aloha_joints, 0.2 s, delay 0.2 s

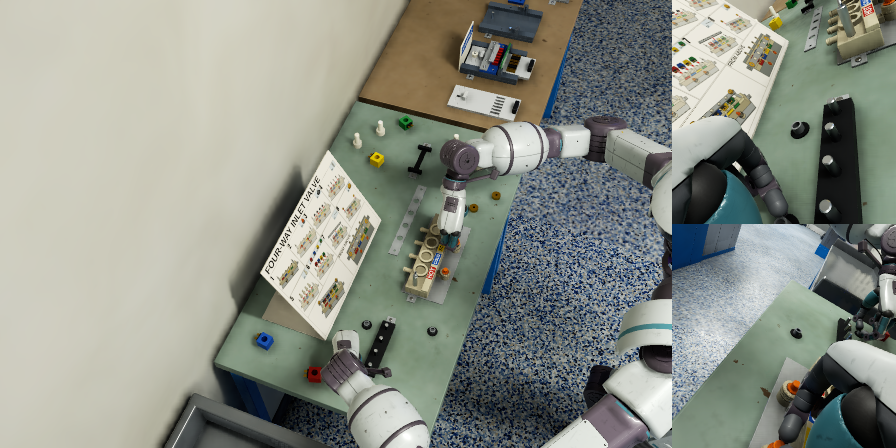R joints 61 47 -44 106 90 -80 -45, 596 -155 52, -7 0 -100, -1 100 0, 0, tips 24 43 134, 28 68 135, 9 55 83. L joints 76 57 -67 92 93 -51 -36, 732 277 8, 2 -1 -100, -51 86 -2, 2, tips 24 -41 133, 27 -70 136, 9 -56 78. Torso joints 503. Base. Camera 334 975 1772, 28 -50 -82, -91 -40 -7
[1.326, 0.991, -1.172, 1.599, 1.622, -0.892, -0.626, 0.01, 0.024, -0.041, 0.133, 0.027, -0.070, 0.136, 0.009, -0.056, 0.078, 1.056, 0.814, -0.764, 1.857, 1.578, -1.401, -0.790, 0.00, 0.024, 0.043, 0.134, 0.028, 0.068, 0.135, 0.009, 0.055, 0.083, 0.503, 0.000, 0.000, 0.000]

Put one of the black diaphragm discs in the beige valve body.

[1.324, 0.991, -1.173, 1.597, 1.622, -0.891, -0.628, 0.00, 0.025, -0.048, 0.130, 0.028, -0.064, 0.133, 0.009, -0.056, 0.078, 1.082, 0.785, -0.777, 1.793, 1.627, -1.461, -0.781, 0.00, 0.025, 0.046, 0.133, 0.028, 0.065, 0.134, 0.009, 0.055, 0.083, 0.503, 0.000, 0.000, 0.000]
